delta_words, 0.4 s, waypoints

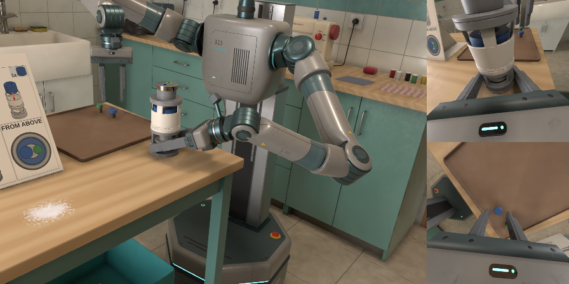R -304 396 1272, 1 100 0, -97 1 -22, 48. L -109 446 1040, -84 41 35, 38 0 92, 83. Base. Camera 473, 3 38 92, 100 -8 0

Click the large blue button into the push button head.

R left 7 down 19 away 6 tipaway 0 L right 0 close 10 B500500500
